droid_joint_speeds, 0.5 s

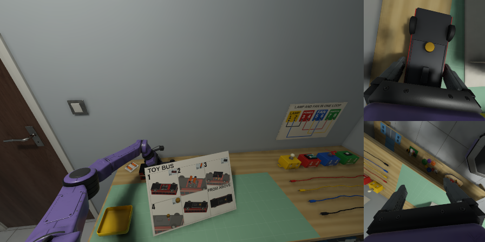R joints 99 85 83 136 44 96 132, 434 -301 207, 36 -5 -93, -88 31 -36, 94. L joints 67 55 100 54 88 76 -90, 614 428 47, 22 -37 -90, -86 -51 0, 94. Torso joints 736. Base. Camera 132 40 721, 79 38 -47, 43 -90 0

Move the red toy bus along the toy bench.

[0.00, 0.00, 0.00, 0.00, 0.00, 0.00, 0.00, 0.00, -0.01, -0.01, 0.00, -0.01, 0.01, -0.01, -0.01, 0.55, 0.000, 0.000, 0.000, 0.000]
